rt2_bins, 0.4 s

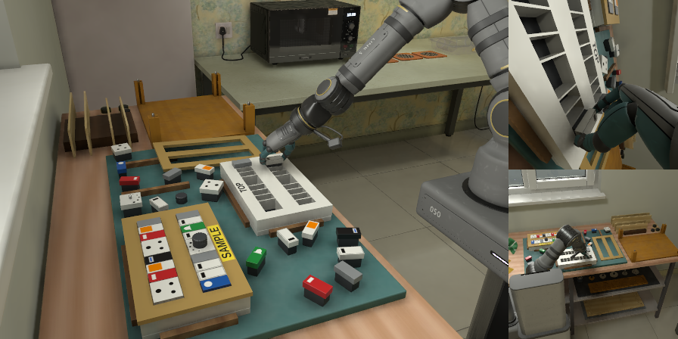R 385 -352 869, -5 -52 -85, 100 -2 -4, 24, tips 12 13 104, 12 62 105, 5 38 52. Base. Camera 755 488 1321, -32 -83 -46, -93 36 0

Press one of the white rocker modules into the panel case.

0 128 128 127 128 128 128 226 125 128 128 128 127 127 128 128 128 128 128 128
